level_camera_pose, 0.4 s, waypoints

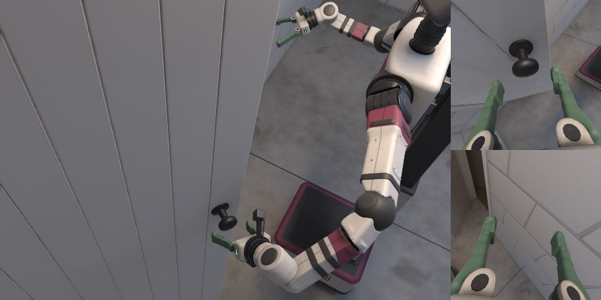R 273 1075 1321, -91 40 -14, -18 -5 98, 100. L 93 1033 464, -39 66 64, 90 15 40, 87. Camera 2067, 6 82 57, 100 -7 0
R568769580409540486482495598100 L523758366461566564590515540087

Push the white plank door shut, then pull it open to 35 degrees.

L531752351457566562588517544100
